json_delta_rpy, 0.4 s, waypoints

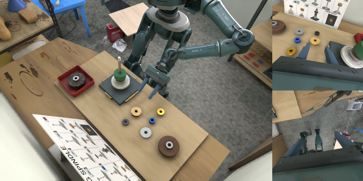R 368 -194 261, 0 0 -100, 0 -100 0, 110. L 548 309 86, 86 2 -51, 2 -100 0, 50. Base. Camera 975 597 857, -44 -35 -83, -66 75 3

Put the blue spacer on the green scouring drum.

{"left": {"position": {"x": 47.0, "y": 93.7, "z": -30.1}, "rotation": {"roll": -0.1, "pitch": 0.0, "yaw": 5.3}}, "base": {"forward": 0.2, "left": 0.2, "turn_left": 0.0}}
